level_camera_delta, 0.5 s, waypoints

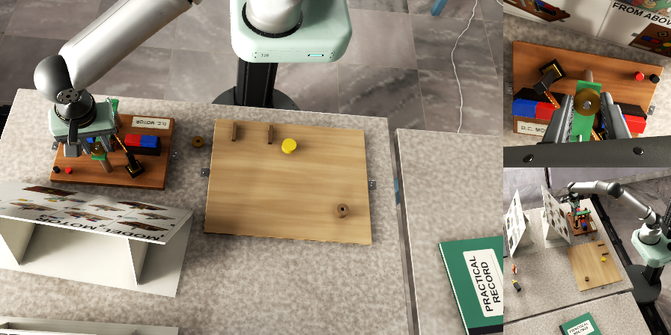R -271 802 429, 0 100 0, -98 0 -21, 29. Base. Camera 923, 6 90 44, 100 -6 0

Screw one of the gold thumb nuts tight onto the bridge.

R501500499500550500471 B500500500
